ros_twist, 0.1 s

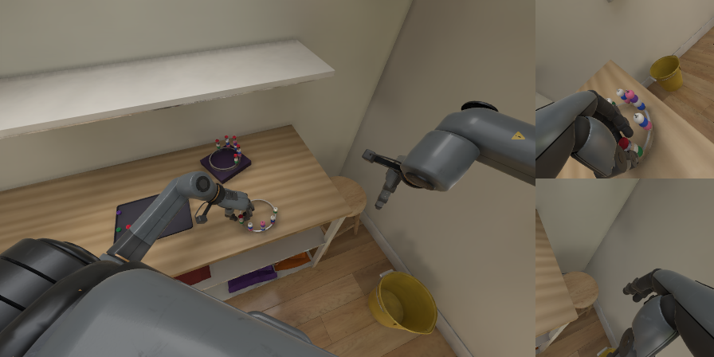R 520 -144 1074, 0 0 -100, 96 -28 0, 96, tips 17 -13 122, 29 106 123, 6 107 125, -18 107 121. L 410 245 848, -1 1 -100, -56 83 2, 18, tips 17 -30 123, 25 -64 124, 6 -64 124, -13 -40 62. Camera 121 28 1500, 58 23 -78, 36 -93 0

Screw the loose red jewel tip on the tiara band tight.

right_twist: {linear: {x: 0.000, y: 0.000, z: 0.000}, angular: {x: 0.00, y: 0.00, z: 0.00}}
right_gripper: {position: 0.096}
right_thumb: {thumb_x: 0.000, thumb_y: 0.000, thumb_z: 0.000}
right_index: {index_x: 0.000, index_y: 0.000, index_z: 0.000}
right_middle: {middle_x: 0.000, middle_y: 0.000, middle_z: 0.000}
right_ring: {ring_x: 0.000, ring_y: 0.000, ring_z: 0.000}
left_twist: {linear: {x: -0.004, y: -0.006, z: 0.013}, angular: {x: 0.06, y: 0.03, z: 1.76}}
left_gripper: {position: 0.020}
left_thumb: {thumb_x: 0.000, thumb_y: 0.000, thumb_z: 0.000}
left_index: {index_x: 0.000, index_y: 0.000, index_z: 0.000}
left_middle: {middle_x: 0.000, middle_y: 0.000, middle_z: 0.000}
left_ring: {ring_x: 0.000, ring_y: 0.000, ring_z: 0.000}
